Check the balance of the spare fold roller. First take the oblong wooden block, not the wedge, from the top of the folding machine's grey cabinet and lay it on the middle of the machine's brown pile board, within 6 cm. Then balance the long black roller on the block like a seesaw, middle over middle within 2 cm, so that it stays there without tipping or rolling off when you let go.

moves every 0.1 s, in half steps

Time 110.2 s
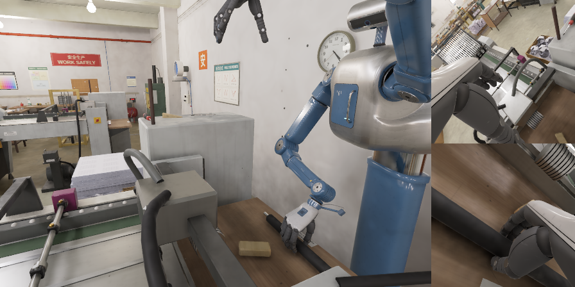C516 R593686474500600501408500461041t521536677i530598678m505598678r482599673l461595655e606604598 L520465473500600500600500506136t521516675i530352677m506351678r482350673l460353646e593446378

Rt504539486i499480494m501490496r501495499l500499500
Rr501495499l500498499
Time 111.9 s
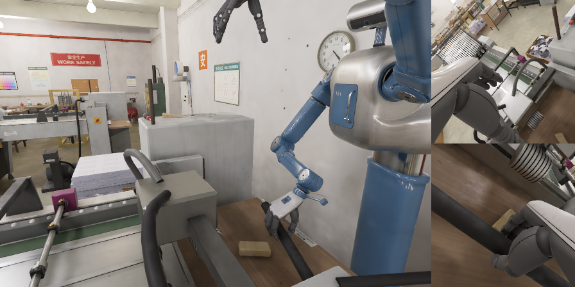C516 R571669473502600501402502480036t524540676i529598679m506597678r482597673l461594655e599601594 L520466473500600500600500506136t521516675i530352677m506351678r482350673l460353646e593446378

R413472497499522502500e475488468
R413474497499522504500e475488467
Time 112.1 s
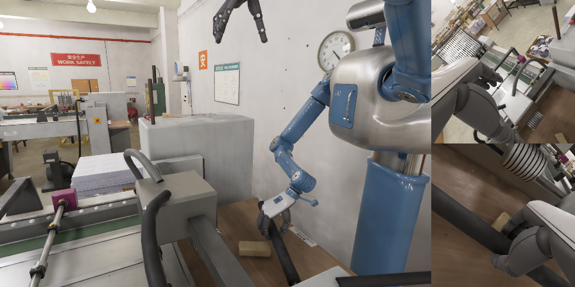C516 R562669472502600501401502487036t524540676i529598679m506597679r482597673l461594655e597600591 L520466473500600500600500506136t521516675i530352677m506351678r482350673l460353646e593446378

R415478495499522504500e476488465
R415482495499522504500e476488463
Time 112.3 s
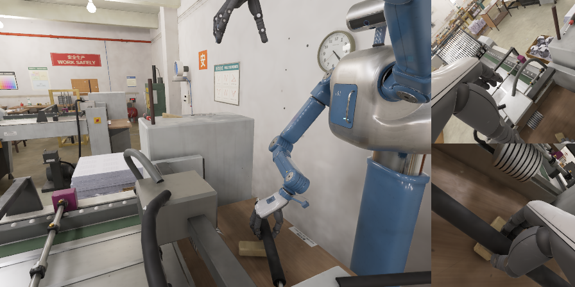C516 R553669472502600502400502495036t524540676i529598679m506597679r482597673l461594655e595599588 L520465473500600500600500506136t521516675i530352677m506351678r482350673l460353646e593446378

R423490496497520503500e480490464
R437496498499516504500e485492468
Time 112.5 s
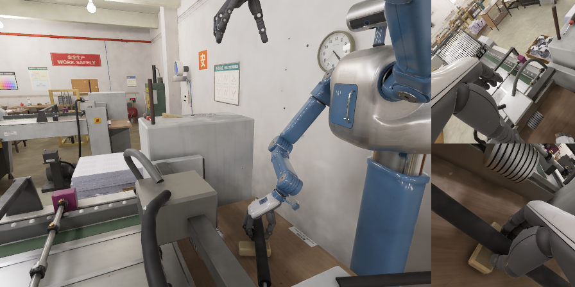C516 R545670471502600501400502502036t524540676i529598679m506597679r482597673l461594655e594599584 L520466473500600500600500506136t521516675i530352677m506351678r482350673l460353646e593445378

R462504500499512504500e491496476
R481502500e494498485
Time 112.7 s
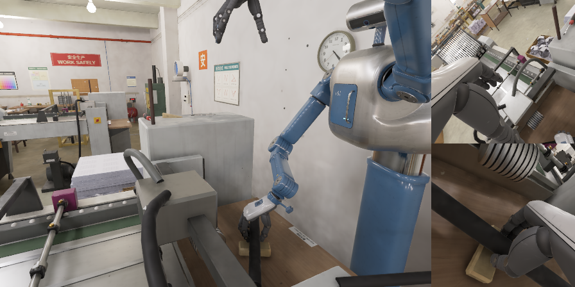C516 R541672471502600502400502505036t524540676i529598679m506597679r482597673l461594655e593599581 L520466473500600500600500506136t521516675i530352677m506351678r482350673l460353646e593445378

R497494501e496498494
Re495496496
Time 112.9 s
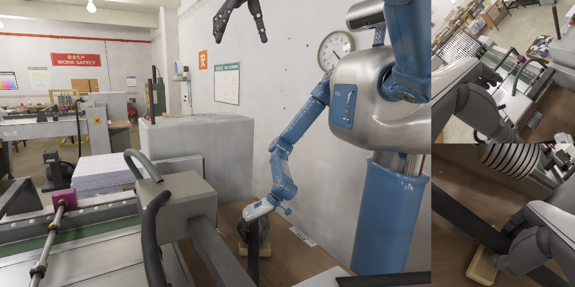C516 R541674471502600501400502506036t524540676i529598679m506597679r482597673l461594655e593599581 L520466473500600500600500506136t521516675i530352677m506351678r482350673l460353646e593445378

hold
hold
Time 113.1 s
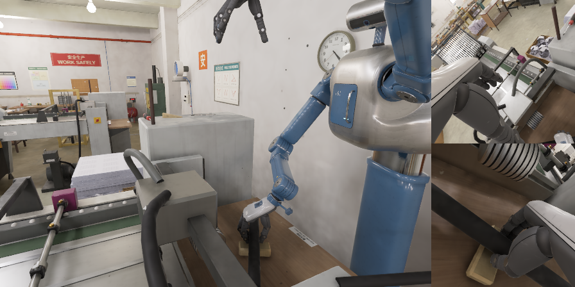C516 R541673471501600501400501506036t524540676i529598679m506597679r482597673l461594655e594599581 L520465473500600500600500506136t521516675i530352677m506351678r482350673l460353646e593445378

hold
R502484501
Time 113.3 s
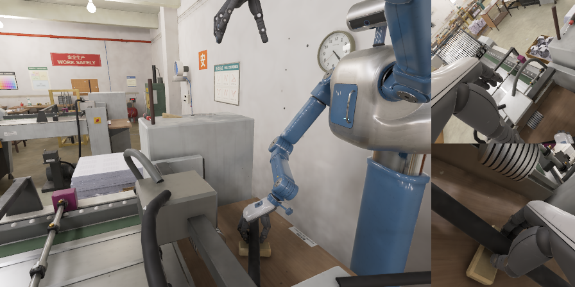C516 R541673471501600501400501506036t524540676i529598679m506597679r482597673l461594655e594599581 L520466473500600500600500506136t521516675i530352677m506351678r482350673l460353646e593445378

R501488498
R501490498
